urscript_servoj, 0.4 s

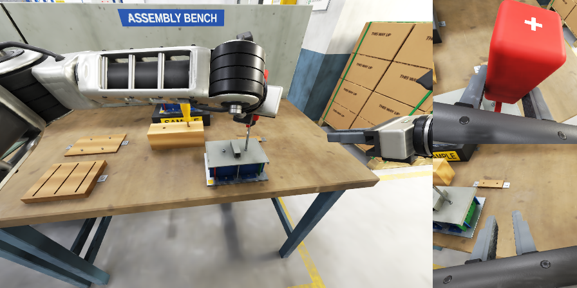R joints 80 93 -73 134 -99 39 17, 434 -262 161, 73 42 -54, 50 -87 0, 21. L joints 100 14 -84 111 -133 83 80, 483 -65 201, 78 -27 -56, -32 -95 0, 42. Torso joints 338. Base. Camera 125 5 373, 78 4 -62, 5 -100 0
servoj([1.3992, 1.6290, -1.2692, 2.3318, -1.7229, 0.6843, 0.2990]) # right
rq_move(206) # right
servoj([1.7464, 0.2524, -1.4745, 1.9348, -2.3133, 1.4442, 1.4012]) # left
rq_move(158) # left
set_torso([0.338])
set_base([0.000, 0.000, 0.0000])

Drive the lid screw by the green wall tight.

servoj([1.4005, 1.6309, -1.2677, 2.3345, -1.7221, 0.6855, 0.2999]) # right
servoj([1.7597, 0.2554, -1.4566, 1.9277, -2.2785, 1.4389, 1.3693]) # left
rq_move(181) # left
